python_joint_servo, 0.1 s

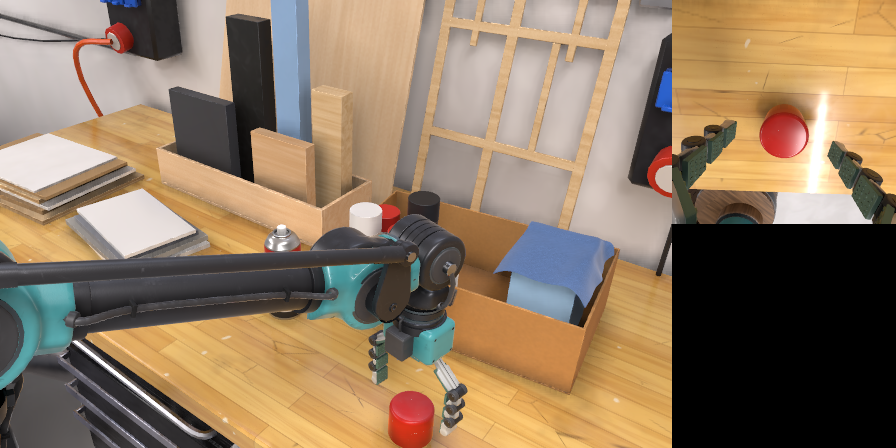R joints -27 13 107 0 90 -8, 721 227 55, 0 0 -100, 57 -82 0, 116. Camera 542 -395 714, 10 86 -50, 99 -12 0
arm.servo_j([-0.479, 0.223, 1.875, 0.004, 1.570, -0.131])
arm.gripper.move(0.116)

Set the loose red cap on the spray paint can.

arm.servo_j([-0.480, 0.237, 1.922, 0.005, 1.570, -0.130])
arm.gripper.move(0.076)
